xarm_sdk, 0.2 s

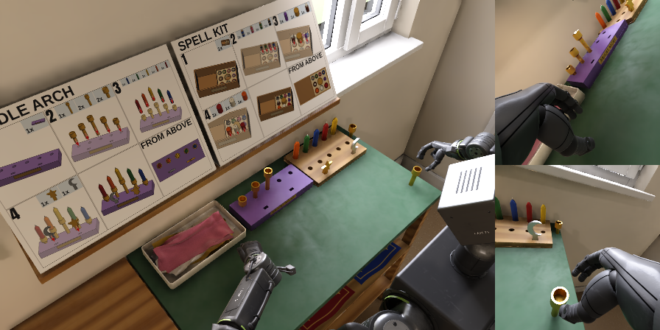R 357 -483 110, 24 35 -91, 82 -57 0, 44, tips 13 11 104, 20 67 105, 6 68 105, -8 34 55, -18 33 49. L 467 186 69, 15 -7 -99, -87 45 -17, 38, tips 13 -14 105, 18 -64 105, 3 -64 105, -10 -65 102, -23 -67 92. Base. Camera 19 597 1091, 53 -45 -72, -65 -76 0
right.set_servo_cartesian([357.5, -483.4, 110.4, 180.0, -25.1, 55.2])
right.set_gripper_position(462)
right.move_thumb(12.5, 10.9, 104.4)
right.move_index(20.3, 67.1, 105.4)
right.move_middle(5.6, 67.5, 105.0)
right.move_ring(-8.3, 34.0, 55.4)
right.move_little(-18.3, 33.3, 49.4)
left.set_servo_cartesian([467.0, 186.0, 69.1, -170.3, 0.2, -117.4])
left.set_gripper_position(396)
left.move_thumb(12.7, -14.2, 104.6)
left.move_index(17.9, -64.3, 105.1)
left.move_middle(3.4, -64.4, 105.3)
left.move_ring(-10.5, -64.6, 101.8)
left.move_little(-22.6, -67.0, 92.1)
base.move(0.0, 0.0, 0.0)

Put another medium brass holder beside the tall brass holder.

right.set_servo_cartesian([358.4, -479.8, 101.4, 180.0, -25.1, 55.2])
right.set_gripper_position(447)
right.move_thumb(12.5, 11.9, 104.4)
right.move_index(20.3, 66.1, 105.4)
right.move_middle(5.6, 67.6, 105.0)
right.move_ring(-8.3, 34.0, 55.5)
right.move_little(-18.1, 33.3, 49.5)
left.set_servo_cartesian([467.0, 186.1, 69.1, -170.3, 0.2, -117.4])
left.set_gripper_position(398)
left.move_thumb(12.6, -14.1, 104.6)
left.move_index(17.9, -64.4, 105.1)
left.move_middle(3.4, -64.5, 105.3)
left.move_ring(-10.4, -63.9, 101.8)
left.move_little(-22.7, -67.2, 92.1)
base.move(0.0, -0.1, 0.0)
